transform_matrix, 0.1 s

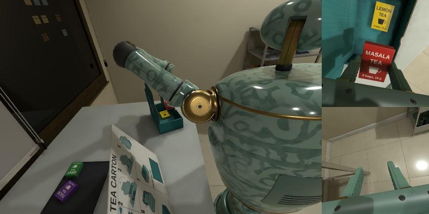R 476 -189 130, 64 15 -75, 2 -98 -18, 50. L 400 348 154, -3 6 -100, 31 -95 -7, 54. Base. Camera -366 322 631, 84 8 -54, 1 -99 -13
right matrix: 0.769 0.023 0.639 0.476 -0.099 -0.983 0.154 -0.189 0.631 -0.182 -0.754 0.130; gripper: 0.050
left matrix: 0.951 0.306 -0.030 0.400 0.308 -0.950 0.059 0.348 -0.010 -0.065 -0.998 0.154; gripper: 0.054
base: 0.000 0.000 0.000

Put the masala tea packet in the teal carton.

right matrix: 0.769 0.023 0.639 0.476 -0.098 -0.983 0.154 -0.189 0.631 -0.182 -0.754 0.130
left matrix: 0.951 0.308 -0.023 0.398 0.309 -0.949 0.057 0.356 -0.004 -0.061 -0.998 0.106; gripper: 0.052
